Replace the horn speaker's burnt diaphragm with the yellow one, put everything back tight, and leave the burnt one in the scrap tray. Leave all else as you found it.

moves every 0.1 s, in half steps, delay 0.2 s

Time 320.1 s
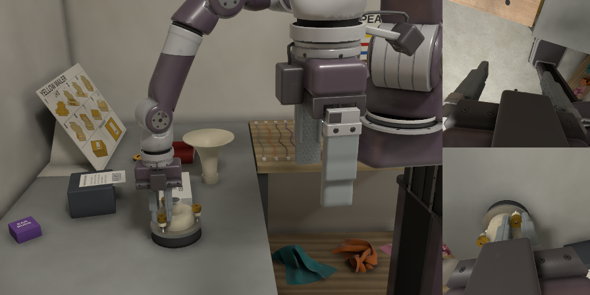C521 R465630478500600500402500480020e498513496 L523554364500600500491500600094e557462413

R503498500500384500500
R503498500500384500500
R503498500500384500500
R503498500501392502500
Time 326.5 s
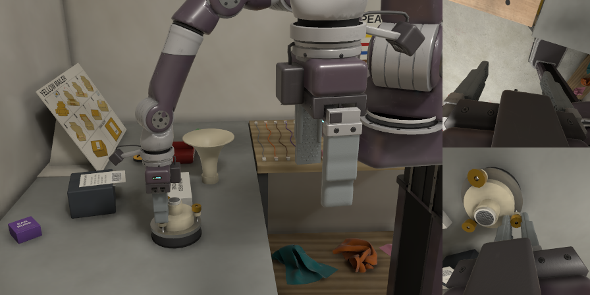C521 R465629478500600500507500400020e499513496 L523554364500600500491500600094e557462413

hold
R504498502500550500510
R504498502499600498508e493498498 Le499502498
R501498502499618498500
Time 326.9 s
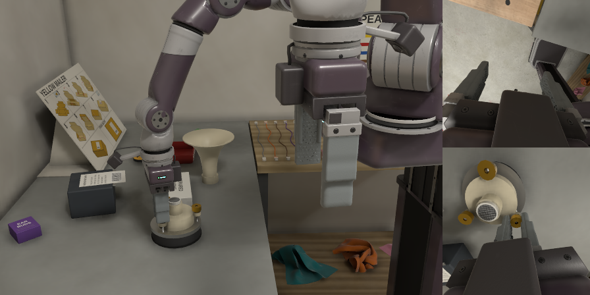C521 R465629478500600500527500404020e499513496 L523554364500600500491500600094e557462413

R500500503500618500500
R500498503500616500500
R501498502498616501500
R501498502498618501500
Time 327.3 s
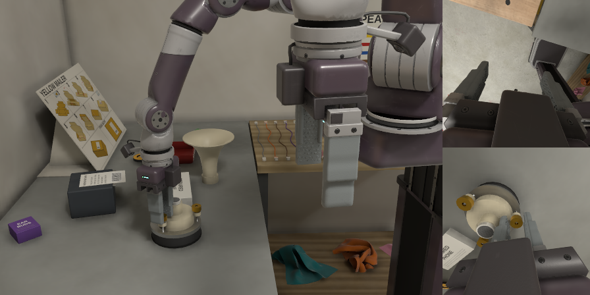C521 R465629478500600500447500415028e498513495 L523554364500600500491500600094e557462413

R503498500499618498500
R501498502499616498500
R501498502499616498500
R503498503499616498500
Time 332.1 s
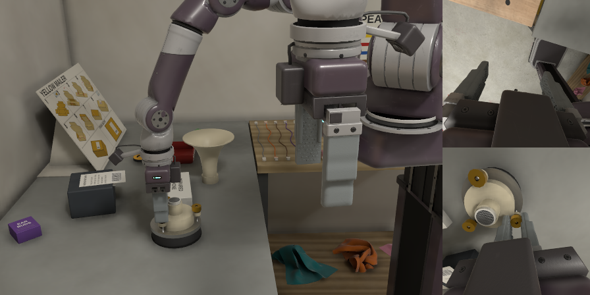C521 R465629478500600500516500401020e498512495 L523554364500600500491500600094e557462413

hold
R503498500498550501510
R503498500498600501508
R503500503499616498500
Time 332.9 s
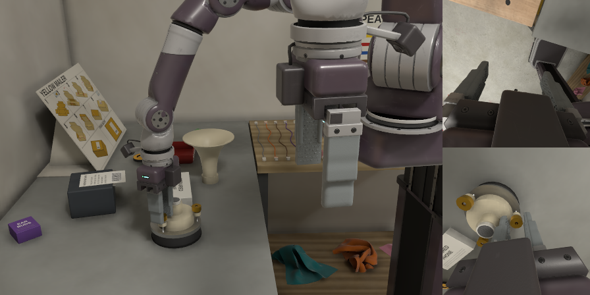C521 R465629478500600500448500415028e498512495 L523554364500600500491500600094e557462413

R503498503500616500500
R503498503499616498500
R501498502499616498500
R501498502499616498500
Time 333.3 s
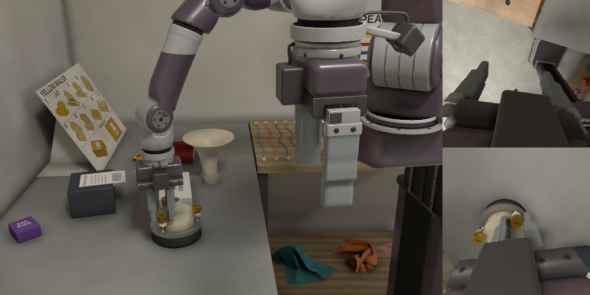C521 R465629478500600500401500488028e498512495 L523554364500600500491500600094e557462413

R501500502500616500500
R501498502500618500500
R504498502497618500500
R503498503497616500500
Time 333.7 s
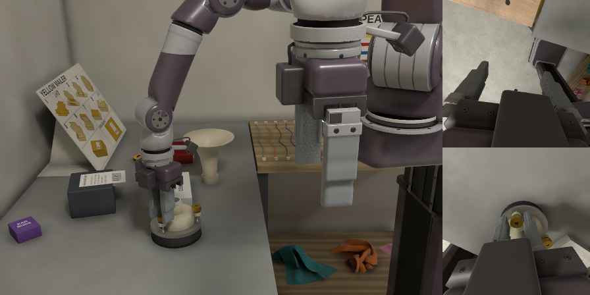C521 R465629478500600500421500562028e498513495 L523554364500600500491500600094e557462413

R501498502499616498500
R501498502499616498500
R501498502500618500500
R501498502500618500500
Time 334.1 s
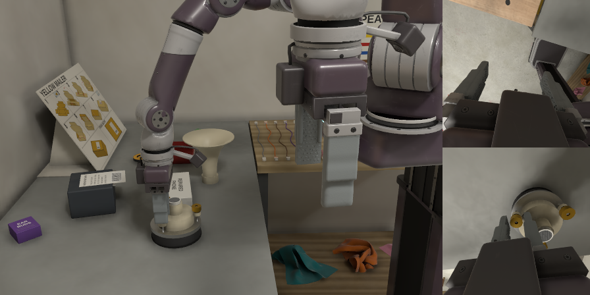C521 R465629478500600500499500600028e498513496 L523554364500600500491500600094e557462413

R501498502497616500500
R501498502497616500500
R503498503500616500500
R503498503500616500500
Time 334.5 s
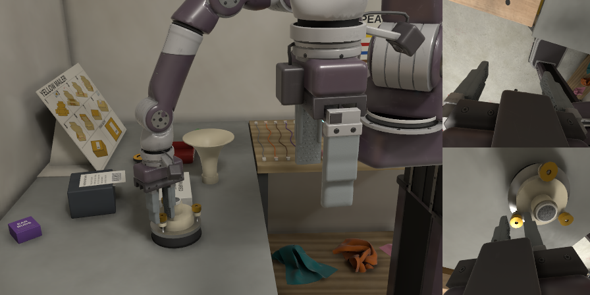C521 R465629478500600500578500563028e498513496 L523554364500600500491500600094e557462413

R501498502500616500500
R501498502499618498500
R501498502497600500487
R501498502498516501500
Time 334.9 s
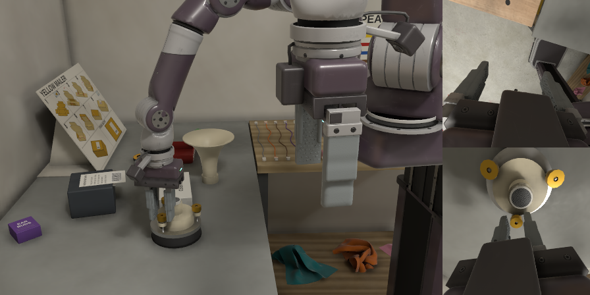C521 R465629478500600500595500468028e498513495 L523554364500600500491500600094e557462413

R503498503501428502500
R503498503501390502500
R501498502501384502494
R501498502501384502500
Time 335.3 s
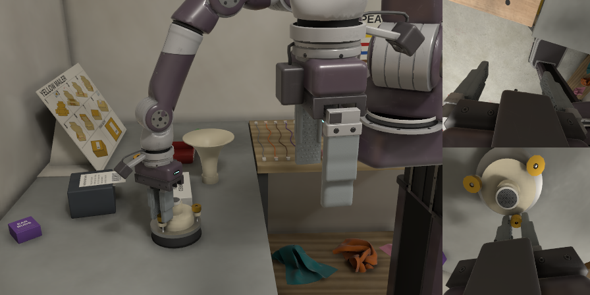C521 R465629478500600500589500454020e498513496 L523554364500600500491500600094e557462413

R501498502501382502500
R501498502501382502500
R501498502501384502500
R501498502501384502500
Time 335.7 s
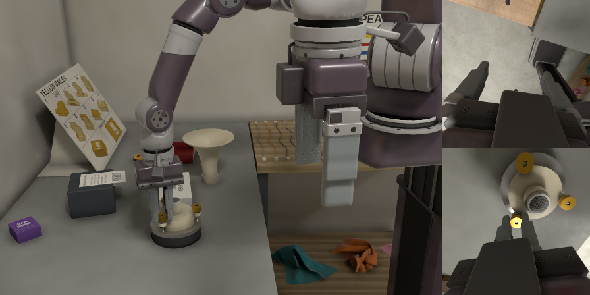C521 R465629478500600500591500541020e498513496 L523554364500600500491500600094e557462413

R501498502500382500500
R501498502500382500500e493496498 Le499502498
R501498502501384502500
R501498502501384502500
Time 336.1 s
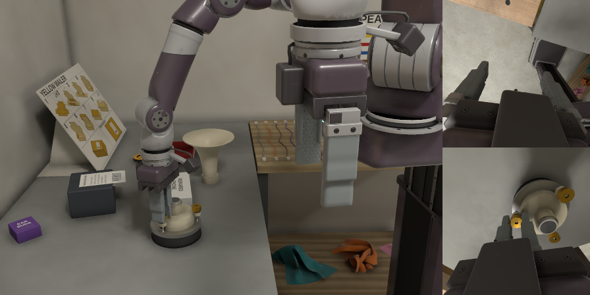C521 R465629478500600500525500597020e498513496 L523554364500600500491500600094e557462413

R501498502501382502500
R501498502501382502500
R501498502501384502500
R501498502501384502500
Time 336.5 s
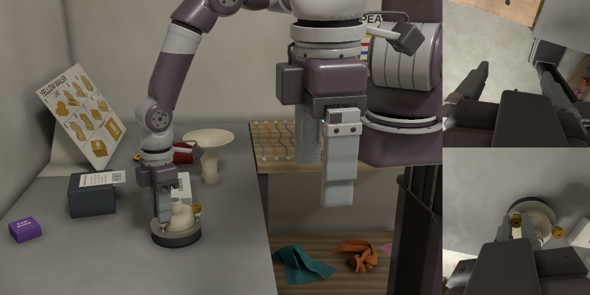C521 R465629478500600500440500580020e498512495 L523554364500600500491500600094e557462413

R501498502501384502500
R501498502500384503500
R501498502500382503500
R501498502501382502500
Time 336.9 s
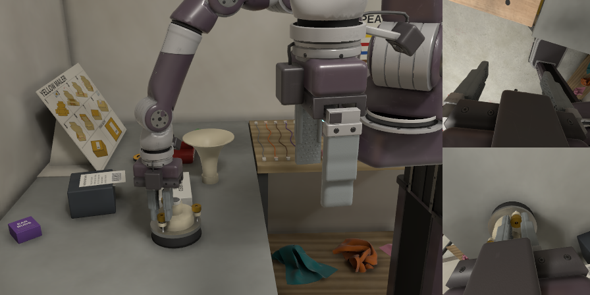C521 R465629478501600500400501503020e498512495 L523554364500600500491500600094e557462413

R501498502501384502500
R501498502500384503500
R501498502500382503500
R501498502500382503500
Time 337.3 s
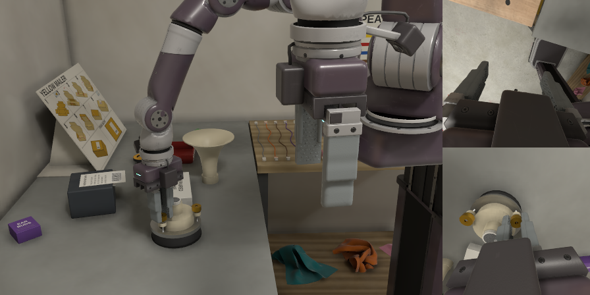C521 R465629478501600500427501432020e498512495 L523554364500600500491500600094e557462413

R501498502501392502500
R501498502500434500500
R501498502500478500500
hold
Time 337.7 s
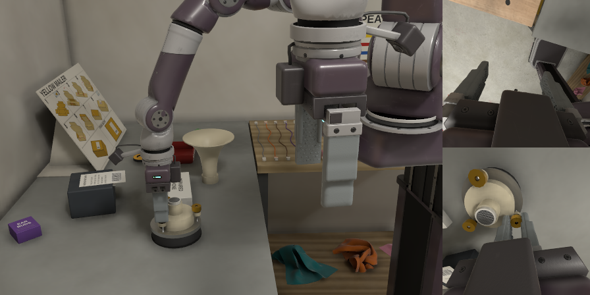C521 R465629478500600500517500401020e498512495 L523554364500600500491500600094e557462413

hold
R501500502498550501510
R501500502498600501508
R504498502499616498500
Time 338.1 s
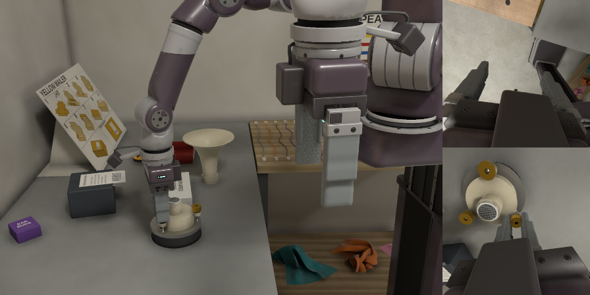C521 R465629478500600500526500404020e498512495 L523554364500600500491500600094e557462413

R503498503499616498500
R503498503499616498500
R501498502499616498500
R501498502500618500500
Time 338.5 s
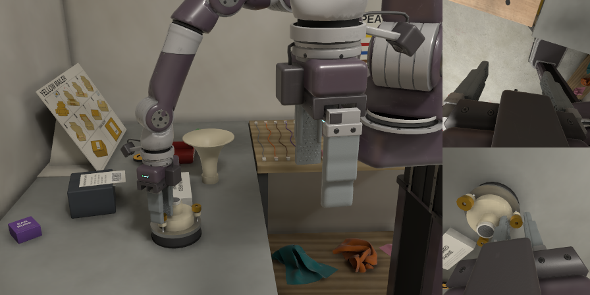C521 R465629478500600500447500415028e498512496 L523554364500600500491500600094e557462413

R501498502500618500500
R501498502499616498500
R501498502499616498500
R503498503499616498500
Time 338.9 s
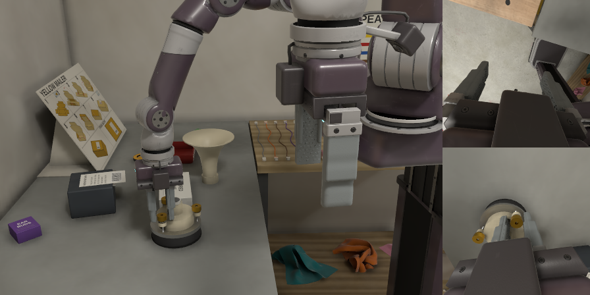C521 R465629478500600500401500488028e498512495 L523554364500600500491500600094e557462413

R503498503499616498500
R501498502500618500500
R501500502500618500500
R501500502497616500500
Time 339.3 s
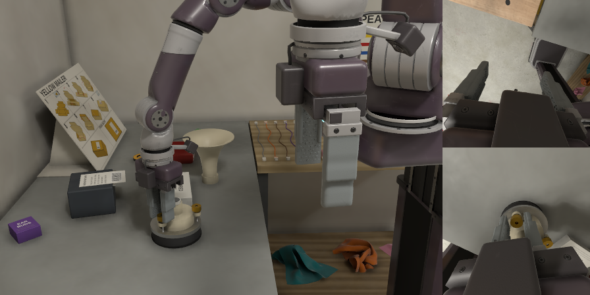C521 R465629478500600500421500561028e498512496 L523554364500600500491500600094e557462413

R501498502497616500500
R503498503499618498500
R503498503499618498500
R501498502500616500500
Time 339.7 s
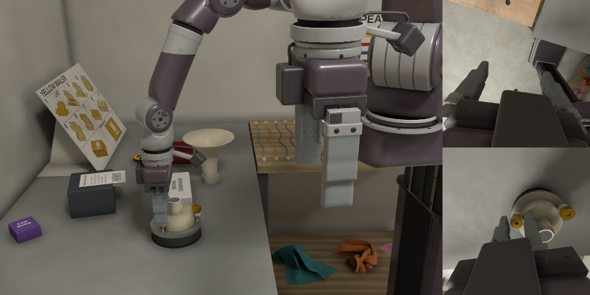C521 R465629478500600500510500599028e498512496 L523554364500600500491500600094e557462413

R501498502500616500500
R503498500497616500500
R501498502497616500500
R503498503500616500500
